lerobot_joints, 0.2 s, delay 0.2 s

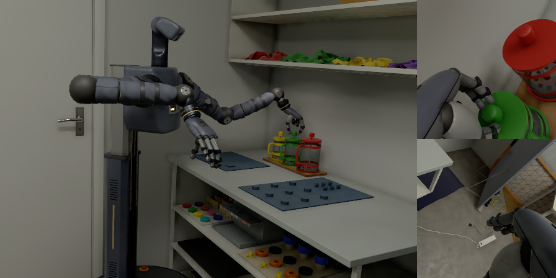R joints 68 101 -67 133 -120 73 -111, 399 -440 240, 0 0 -100, 87 -50 0, 96, tips 15 -12 123, 21 106 124, 4 106 125, -13 107 122, -28 104 102. L joints 41 46 8 65 38 -81 -13, 591 604 190, -1 0 -100, -98 -19 1, 27, tips 15 -26 124, 24 -68 125, 6 -68 124, -10 -43 56, -22 -42 51. Torso joints 721. Base. Camera 771 -1750 565, -26 95 -19, 96 28 5
{"right_j1.pos": 68.0, "right_j2.pos": 100.9, "right_j3.pos": -67.4, "right_j4.pos": 133.0, "right_j5.pos": -120.3, "right_j6.pos": 72.5, "right_j7.pos": -111.4, "right_grip.pos": 100, "right_thumb_x.pos": 15.0, "right_thumb_y.pos": -12.0, "right_thumb_z.pos": 123.1, "right_index_x.pos": 21.1, "right_index_y.pos": 105.7, "right_index_z.pos": 124.2, "right_middle_x.pos": 4.0, "right_middle_y.pos": 106.3, "right_middle_z.pos": 125.3, "right_ring_x.pos": -12.5, "right_ring_y.pos": 106.7, "right_ring_z.pos": 121.6, "right_little_x.pos": -28.1, "right_little_y.pos": 104.4, "right_little_z.pos": 102.2, "left_j1.pos": 41.4, "left_j2.pos": 46.2, "left_j3.pos": 7.8, "left_j4.pos": 65.2, "left_j5.pos": 38.5, "left_j6.pos": -80.6, "left_j7.pos": -13.2, "left_grip.pos": 28, "left_thumb_x.pos": 14.7, "left_thumb_y.pos": -26.0, "left_thumb_z.pos": 123.8, "left_index_x.pos": 23.7, "left_index_y.pos": -68.0, "left_index_z.pos": 124.8, "left_middle_x.pos": 6.1, "left_middle_y.pos": -67.9, "left_middle_z.pos": 124.4, "left_ring_x.pos": -10.0, "left_ring_y.pos": -42.8, "left_ring_z.pos": 56.2, "left_little_x.pos": -21.8, "left_little_y.pos": -41.9, "left_little_z.pos": 51.2, "t1.pos": 720.7, "forward.pos": 0.0, "left.pos": 0.0, "turn_left.pos": 0.0}

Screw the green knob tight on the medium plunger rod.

{"right_j1.pos": 68.0, "right_j2.pos": 100.9, "right_j3.pos": -67.4, "right_j4.pos": 133.0, "right_j5.pos": -120.3, "right_j6.pos": 72.5, "right_j7.pos": -111.4, "right_grip.pos": 100, "right_thumb_x.pos": 14.9, "right_thumb_y.pos": -12.0, "right_thumb_z.pos": 123.1, "right_index_x.pos": 21.1, "right_index_y.pos": 105.6, "right_index_z.pos": 124.3, "right_middle_x.pos": 3.9, "right_middle_y.pos": 106.3, "right_middle_z.pos": 125.3, "right_ring_x.pos": -12.6, "right_ring_y.pos": 106.7, "right_ring_z.pos": 121.6, "right_little_x.pos": -28.2, "right_little_y.pos": 104.3, "right_little_z.pos": 102.2, "left_j1.pos": 44.8, "left_j2.pos": 38.9, "left_j3.pos": 1.6, "left_j4.pos": 69.6, "left_j5.pos": 3.1, "left_j6.pos": -91.5, "left_j7.pos": 39.8, "left_grip.pos": 31, "left_thumb_x.pos": 14.8, "left_thumb_y.pos": -24.2, "left_thumb_z.pos": 124.8, "left_index_x.pos": 23.8, "left_index_y.pos": -70.0, "left_index_z.pos": 125.5, "left_middle_x.pos": 6.1, "left_middle_y.pos": -69.5, "left_middle_z.pos": 125.4, "left_ring_x.pos": -10.0, "left_ring_y.pos": -40.8, "left_ring_z.pos": 63.2, "left_little_x.pos": -21.0, "left_little_y.pos": -38.0, "left_little_z.pos": 57.2, "t1.pos": 720.7, "forward.pos": 0.0, "left.pos": 0.0, "turn_left.pos": 0.0}
